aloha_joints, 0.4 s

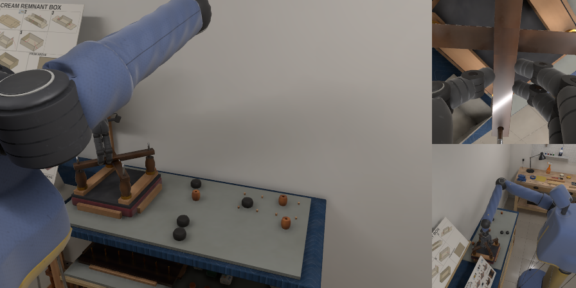R joints 105 8 -115 104 -66 9 -40, 668 99 192, -1 -3 -100, -71 -70 2, 22, tips 0 -23 176, 15 22 177, -15 22 177. Torso joints 844. Base. Camera -352 -666 801, 87 27 -41, 30 -95 1
[1.825, 0.141, -2.000, 1.819, -1.160, 0.154, -0.700, 0.15, 0.000, -0.023, 0.176, 0.015, 0.022, 0.177, -0.015, 0.022, 0.177, 0.844, 0.000, 0.000, 0.000]

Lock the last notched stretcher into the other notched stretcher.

[1.815, 0.140, -2.007, 1.815, -1.156, 0.143, -0.704, 0.05, 0.000, -0.004, 0.168, 0.015, 0.006, 0.172, -0.015, 0.006, 0.172, 0.844, 0.000, 0.000, 0.000]
